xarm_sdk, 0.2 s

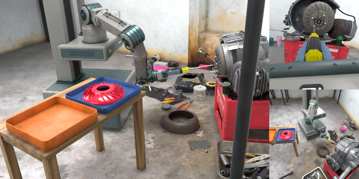R 565 -11 334, 98 13 18, 8 -97 24, 31. Base. Camera 746 -1588 952, -25 87 -42, 97 25 -6
arm.set_servo_cartesian([564.7, -11.2, 333.9, 52.8, -72.8, 133.3])
arm.set_gripper_position(238)
base.move(0.0, 0.0, 0.0)

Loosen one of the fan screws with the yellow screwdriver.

arm.set_servo_cartesian([566.4, -12.6, 335.7, 75.1, -46.1, 108.4])
arm.set_gripper_position(163)
base.move(0.1, 0.0, 0.0)
